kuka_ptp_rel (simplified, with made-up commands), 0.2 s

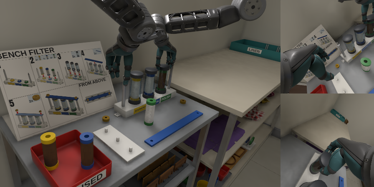R joints -11 9 -43 92 -28 -105 135, 261 -152 168, 1 -1 -100, -3 -100 1, 59, tips 15 10 124, 24 84 126, 6 84 125, -10 40 66. L joints -19 59 -63 123 -38 -52 88, 175 194 217, 0 -1 -100, -98 17 0, 54, tips 15 -12 125, 24 -81 126, 7 -82 125, -10 -41 66. Torso joints 714. Base. Camera -324 630 487, 61 -66 -44, -70 -71 9

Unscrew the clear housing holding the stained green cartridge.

R: GRIP(50.3)
R: SET_index({index_x 0.0, index_y -2.2, index_z 0.7})
L: GRIP(53.8)
